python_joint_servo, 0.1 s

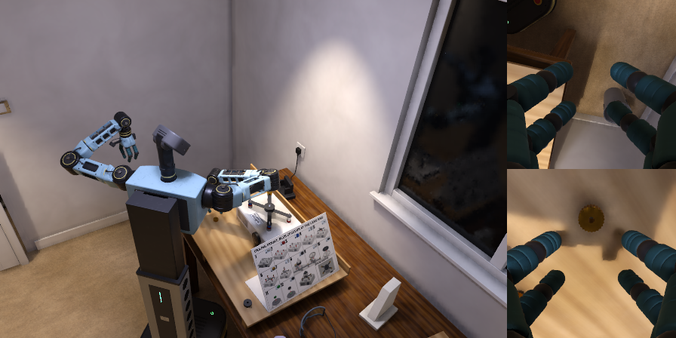R joints 84 40 -106 124 74 -76 -10, 338 -96 152, 0 0 -100, -13 99 0, 45, tips 18 -31 131, 19 31 131, -19 31 131, -19 -32 131. L joints 116 92 -88 124 -74 113 96, 331 373 399, 0 0 -100, 49 87 0, 28, tips 19 22 131, 19 -22 131, -19 -21 131, -19 21 131. Torso joints 756. Base. Camera -1129 -682 1607, 77 20 -60, 27 -96 3
right.servo_j([1.461, 0.690, -1.850, 2.171, 1.300, -1.333, -0.177])
right.gripper.move(0.045)
right.move_thumb(0.018, -0.031, 0.131)
right.move_index(0.019, 0.031, 0.131)
right.move_middle(-0.019, 0.031, 0.131)
right.move_ring(-0.019, -0.032, 0.131)
left.servo_j([2.022, 1.601, -1.535, 2.170, -1.296, 1.974, 1.678])
left.gripper.move(0.028)
left.move_thumb(0.019, 0.022, 0.131)
left.move_index(0.019, -0.022, 0.131)
left.move_middle(-0.019, -0.021, 0.131)
left.move_ring(-0.019, 0.021, 0.131)
torso.move(0.756)
base.move(0.000, 0.000, 0.000)

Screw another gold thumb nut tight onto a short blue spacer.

right.servo_j([1.451, 0.685, -1.858, 2.164, 1.286, -1.325, -0.175])
right.gripper.move(0.026)
right.move_thumb(0.018, -0.021, 0.129)
right.move_index(0.019, 0.017, 0.128)
right.move_middle(-0.019, 0.017, 0.128)
right.move_ring(-0.019, -0.018, 0.128)
left.move_middle(-0.019, -0.022, 0.131)
left.move_ring(-0.019, 0.021, 0.130)
